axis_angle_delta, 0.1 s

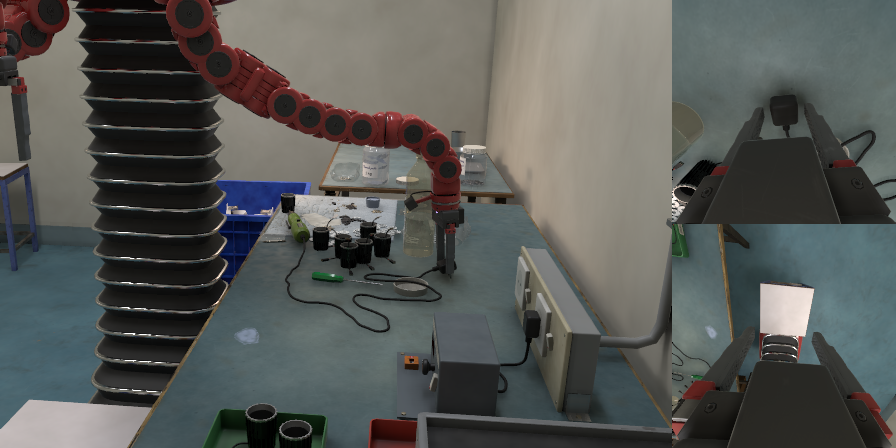R 609 14 383, 0 0 -100, 0 -100 0, 80. L 50 742 35, 0 7 -100, 97 25 2, 56. Camera 1556 603 585, -95 -8 -29, -9 100 2

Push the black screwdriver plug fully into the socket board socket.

right position: 0.0 0.0 0.0; rotation: 0.75 -0.65 0.11 0.1
left position: 0.0 0.0 0.0; gripper: 1.6
